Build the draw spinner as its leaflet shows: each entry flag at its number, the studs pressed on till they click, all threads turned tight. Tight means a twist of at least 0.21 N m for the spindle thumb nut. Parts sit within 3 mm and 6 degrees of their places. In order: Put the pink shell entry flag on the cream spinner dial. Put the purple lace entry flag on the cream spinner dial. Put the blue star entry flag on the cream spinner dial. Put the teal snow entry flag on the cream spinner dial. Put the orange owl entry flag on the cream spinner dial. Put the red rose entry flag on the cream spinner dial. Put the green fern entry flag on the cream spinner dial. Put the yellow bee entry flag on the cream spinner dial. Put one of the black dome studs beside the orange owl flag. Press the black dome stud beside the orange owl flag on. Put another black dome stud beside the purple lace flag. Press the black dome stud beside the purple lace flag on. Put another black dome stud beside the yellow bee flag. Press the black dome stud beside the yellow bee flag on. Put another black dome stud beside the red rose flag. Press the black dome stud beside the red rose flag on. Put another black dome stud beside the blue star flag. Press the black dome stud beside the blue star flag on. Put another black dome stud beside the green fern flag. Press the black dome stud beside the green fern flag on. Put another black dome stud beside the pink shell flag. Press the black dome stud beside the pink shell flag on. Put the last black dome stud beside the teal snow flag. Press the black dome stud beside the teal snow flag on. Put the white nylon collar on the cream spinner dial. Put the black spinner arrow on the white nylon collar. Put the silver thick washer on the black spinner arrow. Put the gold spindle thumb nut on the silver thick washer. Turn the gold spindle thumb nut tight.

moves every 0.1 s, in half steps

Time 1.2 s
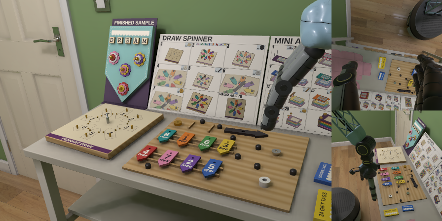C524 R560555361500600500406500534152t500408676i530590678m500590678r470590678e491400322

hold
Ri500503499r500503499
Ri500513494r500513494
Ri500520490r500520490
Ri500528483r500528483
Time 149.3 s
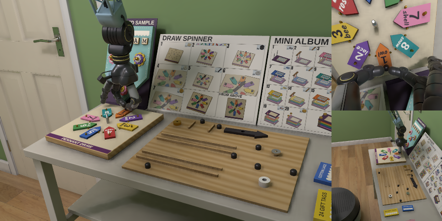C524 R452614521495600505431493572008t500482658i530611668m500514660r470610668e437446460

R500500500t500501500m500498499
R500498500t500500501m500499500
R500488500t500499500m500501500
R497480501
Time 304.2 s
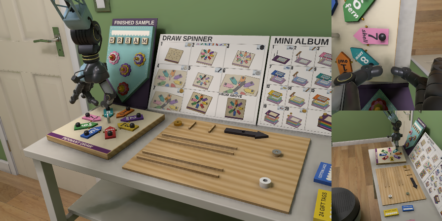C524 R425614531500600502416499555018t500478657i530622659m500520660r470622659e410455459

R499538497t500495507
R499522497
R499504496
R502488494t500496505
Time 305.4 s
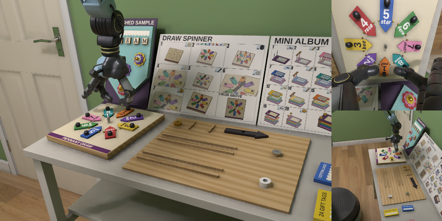C524 R446604510494600505416492554034t500470658i530622659m500527661r470625657e432439443

R591502407
R591502407e558484449
R589502405
R591500407
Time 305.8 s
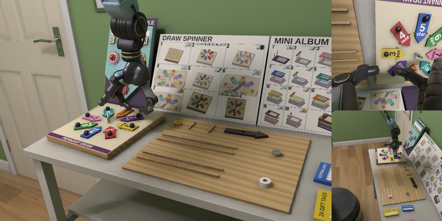C524 R465604490494600505416492554034t500470658i530622659m500527661r470625657e446436431

R593500408
R591502407
R588502409
R589500407
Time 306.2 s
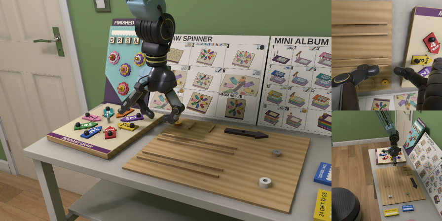C524 R488604468494600505416492554034t500470658i530622659m500527661r470625657e460434418

R591500405
R591502407
R589502407e547506438
R589502407
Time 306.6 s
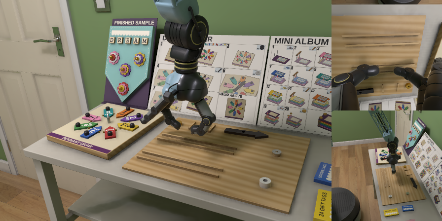C524 R507604448493600504416492554034t500470658i530622659m500527661r470625657e471435403

R590500409
R591500407
R591500407
R591500407
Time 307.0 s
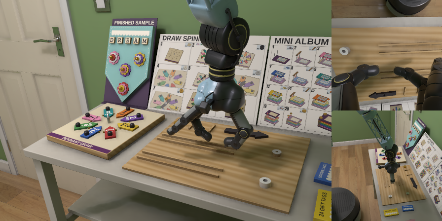C524 R527604429493600505416492554034t500470658i530622659m500527661r470625657e481437387

R589506407
R588512411
R575526423
R558540439e531544470
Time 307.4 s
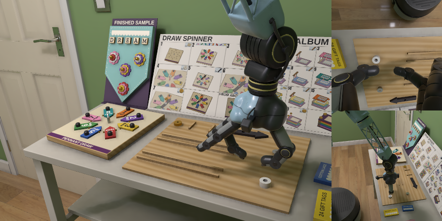C524 R545608411493600505416491554034t500470658i530622659m500527661r470625657e490444373

R534542465
R514534488
R503520497
hold
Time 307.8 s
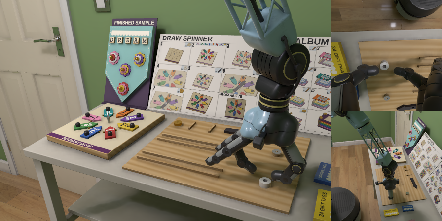C524 R548614408493600505416492554034t500470658i530622659m500527661r470625657e494451371

hold
hold
hold
R503510499
R505520497
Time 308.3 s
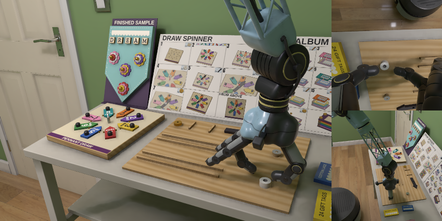C524 R548614408493600505416492554034t500470658i530622659m500527661r470625657e494451371

R503528499
R500526500t500502500i500503497m500498500
R500518500i500502498m500497499r500499501
R500512500t500503499i500499501m500495498r500494505
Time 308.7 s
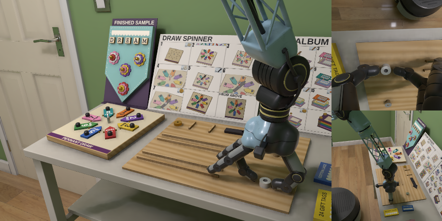C524 R549620407493600504416492554031t500471658i530622660m500526660r470625657e496455372

Rt500500499i500503497m500499500r500500499
Rt500501500i500504496m500501500r500502499
Rm500499501
Rt500504501m500495501
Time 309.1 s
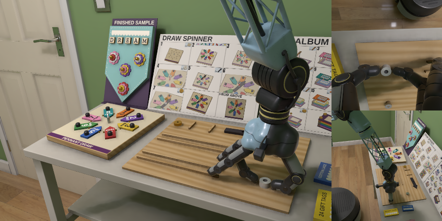C524 R549621407493600504416492554029t500472657i530621660m500524660r470624657e496456372

Rt500505500m500495500
Rt500505500m500495500
Rt500499500m500499499
Rt500500499i500502498m500496498r500496503
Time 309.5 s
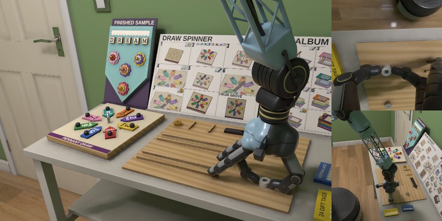C524 R549621407494600504416492554022t500475658i530621660m500521661r470625657e496456372

Ri500498501m500495497r500493506
Rt500502499i500496503m500495498r500493506
Ri500497502r500493506
Ri500499500r500492506
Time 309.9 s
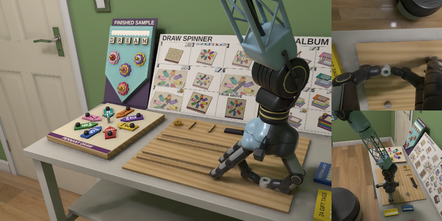C524 R549621407493600504416492554022t500474657i530614666m500519660r470617663e496456372

Rr500492506
Ri500502499r500493505
hold
hold
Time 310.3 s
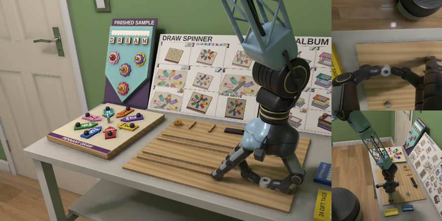C524 R549621407493600505416492554022t500474657i530612668m500519660r470609669e496456371

R500496500
R500490500
R497482501
R497472501m500498500
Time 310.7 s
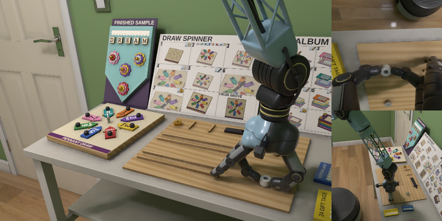C524 R549619407493600505416492554022t500474657i530612667m500519660r470608670e495454371

R489454509i500503498r500501499
R475434519
R451430541i500503497m500497499
R427444563
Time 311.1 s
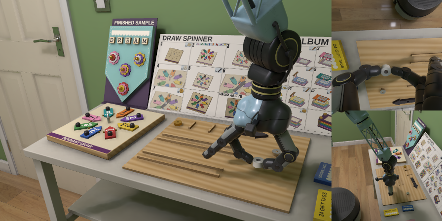C524 R543606412494600505416492554022t500475657i530614666m500520661r470609669e489443373

R409466580
R403486584i500496503m500496498
R403496584t500503499i500494504
R403500584i500493505m500495498r500498501e458480571
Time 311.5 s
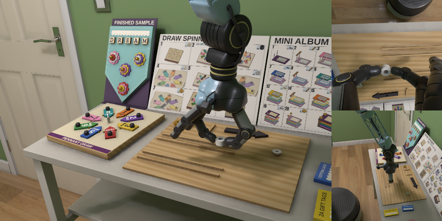C524 R523602429494600504416493554022t500475657i530612667m500520660r470609669e480435386

R401500586e456482572
R401500586i500496502r500497501e455486569
R404498585r500498501e453488569
R403498584e451492568
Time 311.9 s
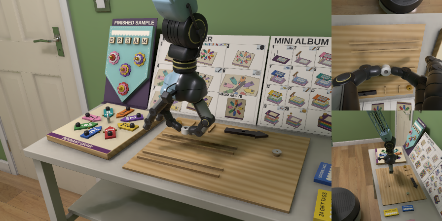C524 R502602447494600504416493554021t500475657i530606670m500519660r470606670e469431401

R401500586501500503500e449494568
R402502584e445496566
R402500584e444496564
R402498584e440498563
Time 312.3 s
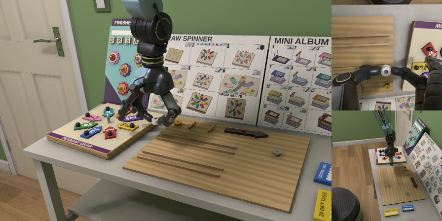C524 R480602465493600504416492554021t500475657i530606670m500519660r470606671e457430416

R401498586e438500562
R403498586e437504559
R403500585e435506557
R403500585e434508556
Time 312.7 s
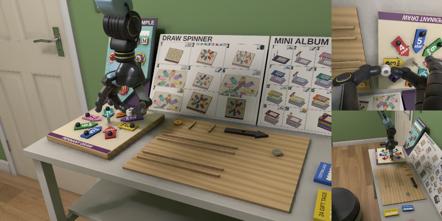C524 R459602483493600504416492554021t500475657i530606670m500519660r470606671e443431429

R408504577e437512553
R419508569e445516545
R440512550e461518536
R464514533m500497499e479516525
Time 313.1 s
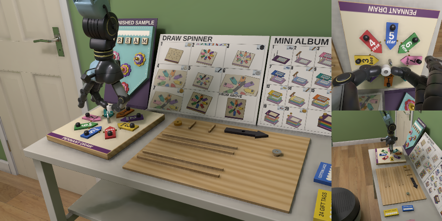C524 R443603497493600504416492554021t500475657i530606670m500519660r470606671e430434439

R482512515i500501500r500502499e494512513
Ri500502499r500503498e501506504
Ri500503498r500503498
hold
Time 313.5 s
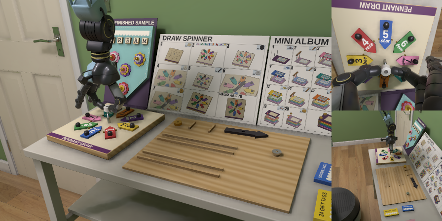C524 R439605500493600504416492554021t500475657i530608669m500520660r470608669e429435441

hold
R500500500
hold
Ri500501500r500502499
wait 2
R498506499
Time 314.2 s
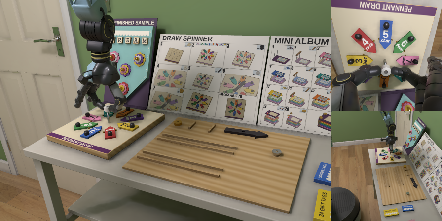C524 R439605500493600505416492554021t500475657i530611668m500520660r470611667e429435441

R499512497
R499514497
R500514500
R500516500
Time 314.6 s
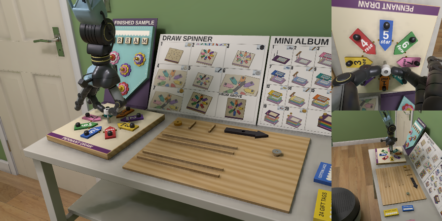C524 R439608500493600504416492554021t500475657i530610668m500520660r470611667e430437442

R500518500
R500520500
R500520500
R500520500
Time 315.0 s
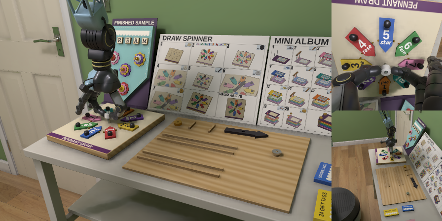C524 R439612499493600504416492554021t500475657i530610668m500520660r470611667e431440444

R500518500
R500516500
R499512502
hold
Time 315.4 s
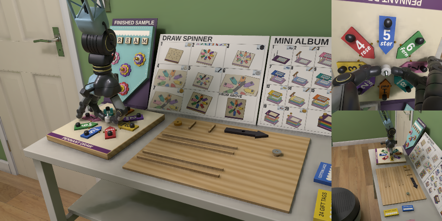C524 R439615499493600505416492554021t500475657i530610668m500520660r470611667e431443445

hold
R500500500
hold
Rt500501500
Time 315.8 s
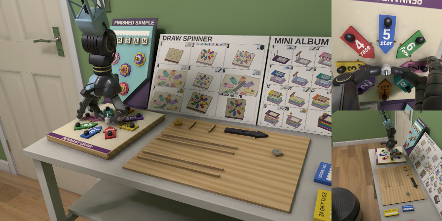C524 R439616500493600505416492554021t500475657i530610668m500519660r470611667e431443445

Rm500499500
R500502500t500499500m500501500
R500500500
R500496500t500500499m500499500
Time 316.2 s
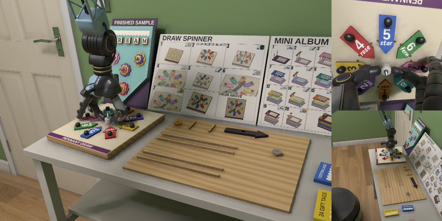C524 R439616500493600505416492554023t500474657i530610668m500520661r470611667e431443445

R500482500m500500499
R503468497500498500500t500498500m500502500
R521452492500490500500t500495500m500505500
R547446486500480500500
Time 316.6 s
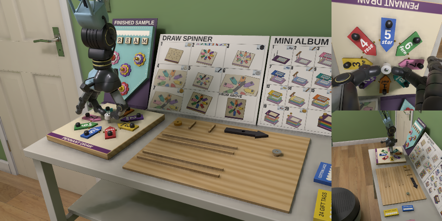C524 R441609499493600504415492551026t500473657i530610668m500522660r470611667e432438442

R585460479500464500500t500498501i500506496m500504500r500506496
R615480470498452499500t500501501i500510493r500509493
R629494466498446499500i500511492r500510492
R627498465500444500500i500508493r500508494
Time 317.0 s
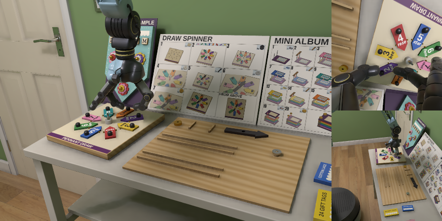C524 R459604494493600502404492526031t500471658i530618663m500526661r470617663e448438431

R625500465500444500500r500505496e587532446
R627500465500446500500i500505496r500503498e580534448
R626502467500446500500e575538449
R628500468500446500500i500504496r500503497e571542449
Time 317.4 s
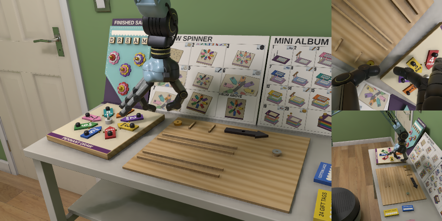C524 R490603486492600498403491479031t500472658i530623658m500526661r470623659e467445419

R627502465500444500500i500501499
R625500465501444498500
R625500465501446498500r500503497
R620500467501448498500
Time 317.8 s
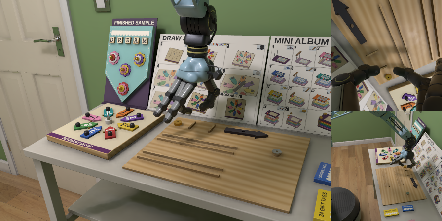C524 R518603479493600495420491441031t500472658i530625657m500526661r470622659e481455408

R592504475501460498500
R564506483501472498500e528536478
R548506488499478497500e528536473
R545506489500480500500e535546463
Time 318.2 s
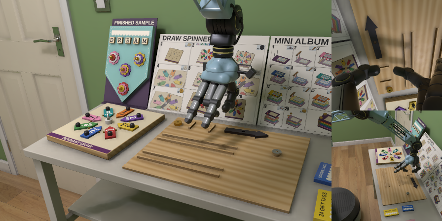C524 R534605475494600493437491423031t500472658i530625657m500526661r470622659e489465402

R546508488500480500500e543558445
R535508490501484498500e540556448
R523510495501492498500e527546460
R513510498501494498500e520538471
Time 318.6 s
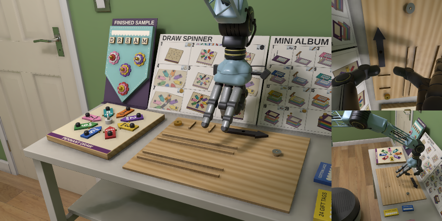C524 R542606473495600493446491416031t500472658i530625657m500526661r470622659e497476392

R511514497500494500500e518542470
R514512496500494500500e519548473
R512514495500494500500e519552468
R511512497500494500500e517556466
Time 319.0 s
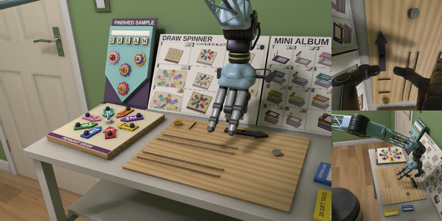C524 R545609472495600492451491413031t500472658i530625657m500526661r470622659e501487386

R511512497500494500500e518570464
R508514501500492500500e517588461
R514514496501494498500
R514512496
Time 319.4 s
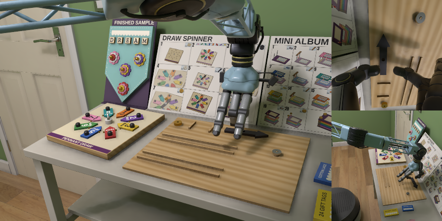C524 R547612472495600492455491411031t500472658i530625657m500526661r470622659e504501379

R508512496
R504512495
Re504612461
Re500630462
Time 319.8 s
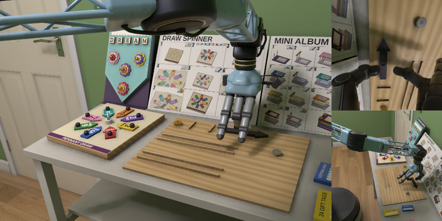C524 R549613471496600492456491411031t500472658i530625657m500526661r470622659e505510376

hold
hold
hold
hold
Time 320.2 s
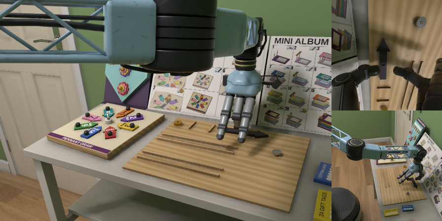C524 R549613471496600492455491411031t500472658i530625657m500526661r470622659e504521373

hold
R500504506500504500500
R503510511500506500500
R503518509
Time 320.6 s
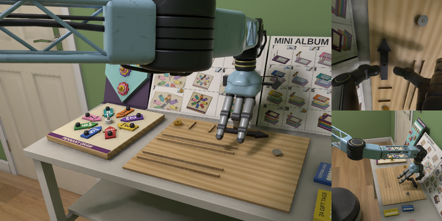C524 R549615472496600492453491412031t500472658i530625657m500526661r470622659e504522375

R501520504
R500520500
R498520499t500502500m500498500r500502498
R498516499t500501500m500497499
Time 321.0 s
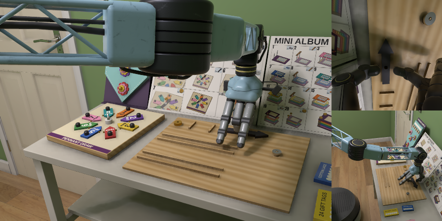C524 R550619472496600492453491412030t500472658i530625657m500526661r470622659e503524376

R500508500t500502499i500495504m500495498r500499501
R500502500t500499500i500500499m500499500r500503497
Rt500502499i500498501m500497499r500502498
Rt500501501i500503497m500499501r500504496
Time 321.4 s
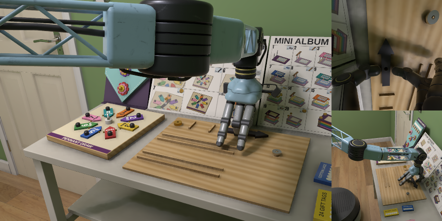C524 R549620472496600492453491412026t500473658i530622658m500522660r470621661e503524376

Rt500504500m500496500
Rt500505500m500496500
Rt500505500m500495500
Rt500504500i500501500m500495500
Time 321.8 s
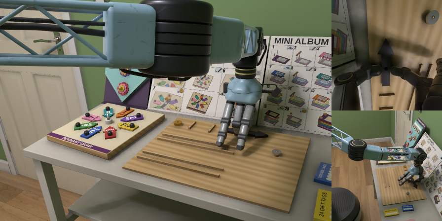C524 R549620472496600492453491412017t500477658i530624657m500518660r470620661e503524376

Rt500504500m500496500
Rt500499499i500499501m500499499r500504496
Rt500501498i500496504m500496498r500501499
Ri500493506r500498502
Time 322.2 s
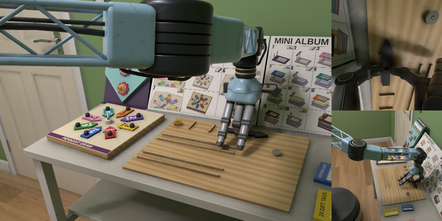C524 R549620472496600492453491412015t500478658i530624657m500517660r470620661e503524376

Rt500503499i500493506m500495498r500496503
Ri500492506r500496503
Ri500492506
Ri500493505r500495503
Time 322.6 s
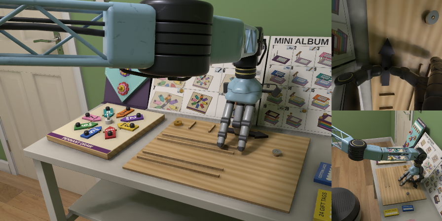C524 R549620472496600492453491412015t500478658i530615665m500516660r470615665e503524376

Ri500493505r500495503
Rr500495503
Rr500494504e501486503
Re503472505
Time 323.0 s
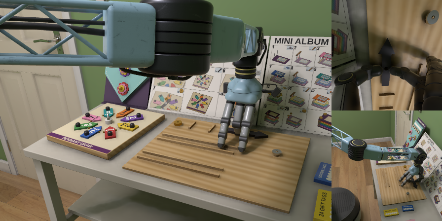C524 R549620472496600492453491412015t500478658i530608670m500516660r470609669e503523376

Re502470507
R500500500
R500498500
R500494500
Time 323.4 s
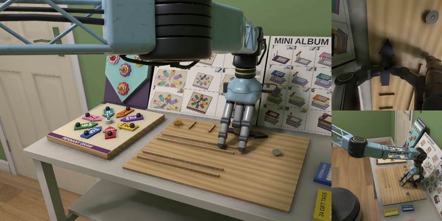C524 R549620472496600492453491412015t500479658i530608670m500516660r470607671e503519377

R500488500
R500476500500502500500
R496466501500506500500
R484450503500524500500
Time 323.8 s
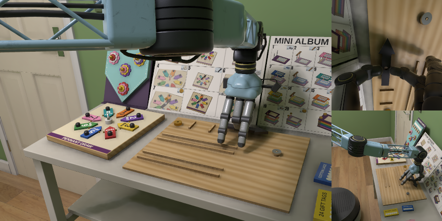C524 R549616473496600492452491413014t500478658i530608670m500516660r470606671e504516376

R468438507500542500500
R456442511500558500500e507466483
R450460513499566502500
R450476513499570502500
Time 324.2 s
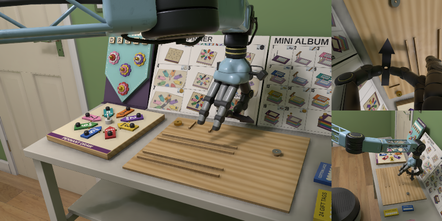C524 R542605474494600494425492434014t500478658i530608670m500516660r470606671e505509373

R447482514502574501500
R443488513502576501500
R441494513501578503500
R443498515501580503500e483360539
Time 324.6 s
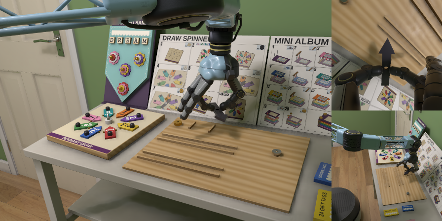C524 R529602478492600500401492492014t500478658i530608670m500516660r470606671e506502369

R441500515499580502500e440254609
R436496515500592500500e414242638
R433496512500612500500e393264642
R437488511503626499500e379288642
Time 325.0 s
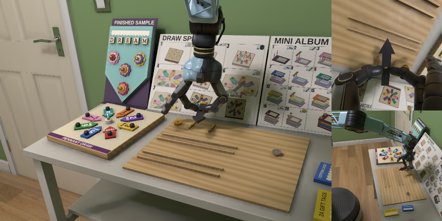C524 R518603481491600501403491523014t500478658i530608670m500516660r470605671e498473385

R437484511503632497500e381326628
R438480516501630496500
R436484515501616498500
R434496515500602500500
